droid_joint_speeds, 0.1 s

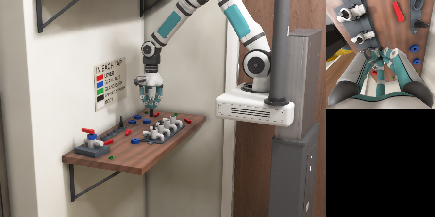R joints -1 25 113 0 41 68, 546 7 127, 1 0 -100, 39 -92 1, 6, tips 0 -11 147, 11 -3 146, 7 9 147, -6 9 147, -10 -3 147. Torso joints 705. Base. Camera -485 1873 666, 45 -86 -25, -89 -46 0

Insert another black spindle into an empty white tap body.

[0.19, -0.22, 0.43, 0.00, -0.21, -0.18, 1.00, 0.000, 0.010, -0.010, 0.000, 0.000, 0.000, 0.000, -0.010, -0.010, 0.000, -0.010, -0.011, 0.000, 0.000, 0.000, 0.000, 0.000, 0.000, 0.00]
